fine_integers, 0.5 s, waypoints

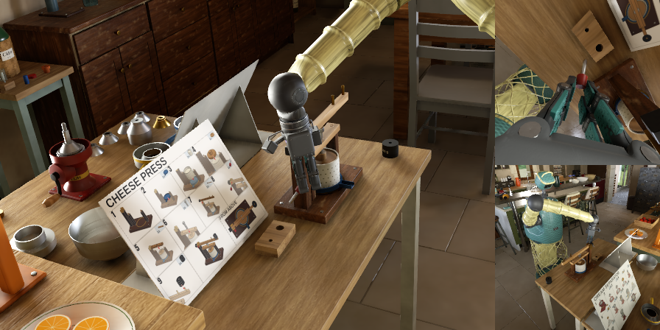R 634 88 931, -10 -9 -99, 68 -73 0, 17. Camera -75 1129 1681, 57 -67 -48, -79 -60 -11
63414,8781,93067,28752,11287,-1884,1651

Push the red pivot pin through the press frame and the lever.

59654,2602,95128,30942,6290,5877,783
